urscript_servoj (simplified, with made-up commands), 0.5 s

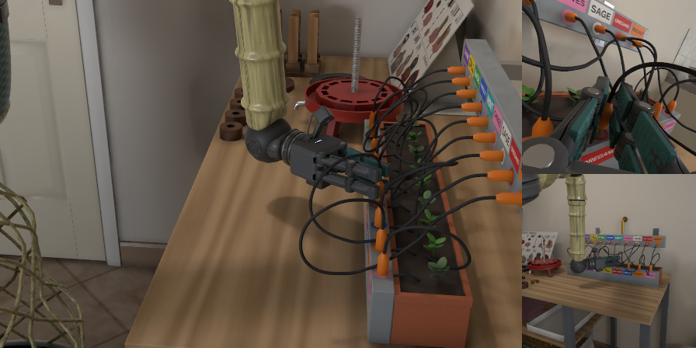R joints 111 -5 6 104 -122 -90 -7, 795 -313 129, 62 -78 1, -78 -62 1, 13. Torso joints 706. Base. Camera 494 -1295 642, 11 89 -45, 99 -12 0
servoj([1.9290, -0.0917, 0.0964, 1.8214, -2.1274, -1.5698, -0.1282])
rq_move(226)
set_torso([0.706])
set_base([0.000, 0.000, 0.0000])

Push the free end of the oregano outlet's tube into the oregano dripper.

servoj([1.9151, -0.0934, 0.0937, 1.8083, -2.1282, -1.5660, -0.1259])
rq_move(241)
